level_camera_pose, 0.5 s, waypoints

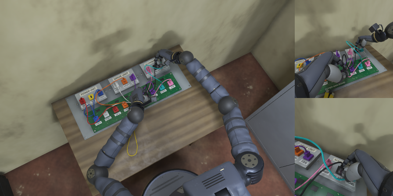R 93 1419 737, -37 92 -15, -49 -5 87, 3, tips 18 34 124, 16 59 125, 7 45 63, -10 43 55, -22 42 50. L 37 1341 517, 49 83 27, 47 1 -88, 3, tips 16 -35 124, 16 -60 125, 7 -45 62, -10 -43 56, -22 -42 51. Base. Camera 1489, 2 94 35, 100 -3 0
R523855434463592485451495587003t500500500i500500500m500500500r500500500l500500500 L509835379549583527547501412003t500500500i500500500m500500500r500500500l500500500 B500500500

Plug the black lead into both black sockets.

R524861434466592480450500586000t502534483i507465481r500500501 L509836380549583527547501412000t503466484i507533482
